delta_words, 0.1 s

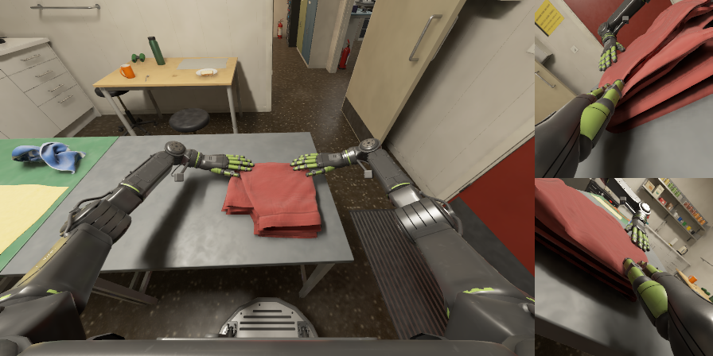R 186 535 481, -37 93 3, -93 -37 7, 31, tips 55 104 75, 27 144 96, 5 155 100, -18 145 97, -40 123 85. L -147 538 477, 37 93 5, -92 37 -12, 30, tips 55 -104 74, 27 -144 97, 4 -155 101, -18 -145 97, -40 -125 83. Base. Head 0 48. Camera 1328, 0 74 67, 100 0 0

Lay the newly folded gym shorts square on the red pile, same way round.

R down 7 tipaway 0 close 1i500499501m499498502r500499501l500500500 L left 1 down 9 near 1 tipleft 1 close 1t500499500i501498496m500502501r500500500l500500501 B500500500
